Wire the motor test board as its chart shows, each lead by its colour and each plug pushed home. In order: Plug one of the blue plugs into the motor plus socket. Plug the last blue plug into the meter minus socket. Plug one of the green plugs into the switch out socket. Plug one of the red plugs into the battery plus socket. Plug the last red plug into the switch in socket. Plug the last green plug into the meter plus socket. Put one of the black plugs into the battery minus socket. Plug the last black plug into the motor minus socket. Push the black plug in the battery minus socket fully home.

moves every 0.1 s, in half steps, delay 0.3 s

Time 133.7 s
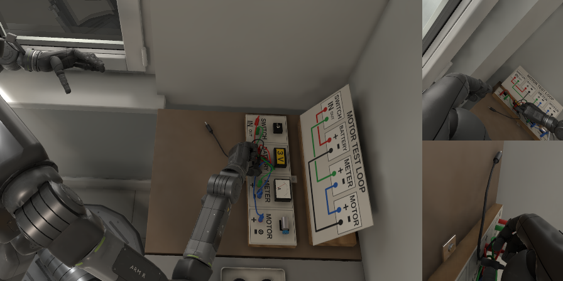C559 R551789404577558527467501594014t518527606i518567608m506544574r490540566l478540559e497751297 L427753446573515433431506427096t515512623i521394624m504394625r487393622l472396602e309759423

R498512501
R499506511
R498502520
R497498524
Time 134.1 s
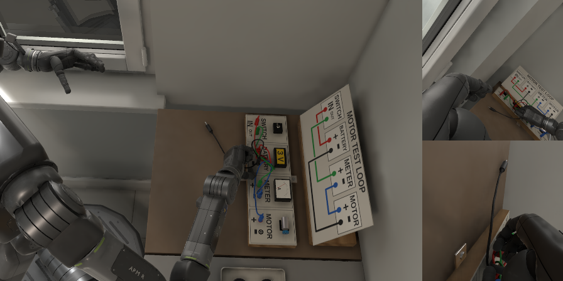C559 R548792402575561525467503594013t518527607i518567608m506544574r490540566l479539560e496752296 L427753446573515433431506427096t515512623i521394624m504394625r487393622l472396602e309759423

R497496524
R499494521
R498490520
R502480512
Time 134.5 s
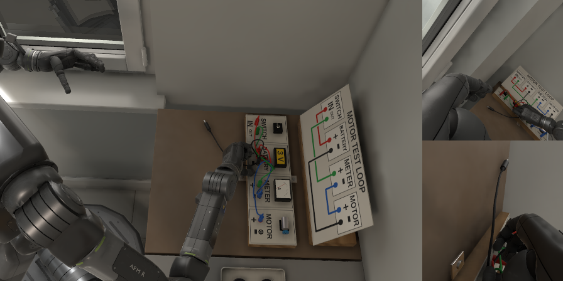C559 R547793405575561525467502594013t518527607i518567608m506544574r490540566l479539560e496753298 L427753446573515433432506427096t515512623i521394624m504394625r487393622l472396602e309759423

R506474504
R508474498506500500500
R511478494513500502500
R515484489517500501500
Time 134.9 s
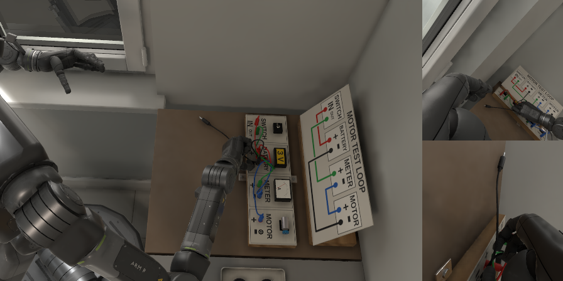C559 R547790409575561525467503594013t518527607i518567608m506544574r490540566l479539560e496754301 L427753446573515433431506427096t515512623i521394624m504394625r487393622l472396602e309759423

R523488486519500500500
R527494485517500501500
R530494490515500499500
R526498496
